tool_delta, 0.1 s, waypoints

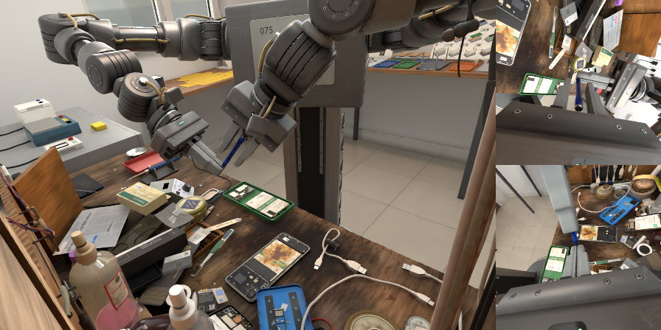R -90 266 505, 68 64 -35, -46 0 -89, 1. L -54 229 486, -57 77 30, -68 -64 36, 28. Base. Camera 425, -5 47 88, 99 11 0

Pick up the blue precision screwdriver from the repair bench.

R501500499500500500499 L500500503500500500500 B500500500
